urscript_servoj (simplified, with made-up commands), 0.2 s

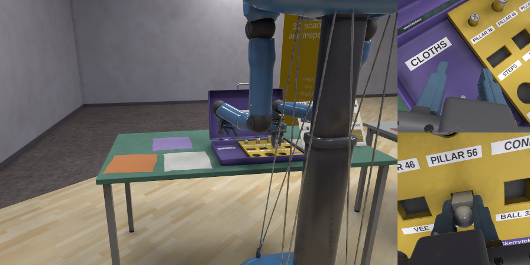R joints -24 7 84 0 -91 25, 445 -52 54, 0 0 -100, -2 -100 0, 25. L joints 19 -10 107 36 -79 -66, 459 207 131, 45 -46 -76, -72 -70 0, 43. Torso joints 801. Base. Camera -1026 626 594, 95 -14 -29, -15 -99 -1
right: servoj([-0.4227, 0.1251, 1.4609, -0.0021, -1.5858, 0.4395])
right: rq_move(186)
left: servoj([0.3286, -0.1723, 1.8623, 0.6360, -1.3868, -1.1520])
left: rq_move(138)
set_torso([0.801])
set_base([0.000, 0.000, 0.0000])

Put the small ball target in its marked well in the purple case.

right: servoj([-0.4250, 0.1255, 1.4469, -0.0021, -1.5722, 0.4419])
right: rq_move(255)
set_base([0.000, 0.000, -0.0001])
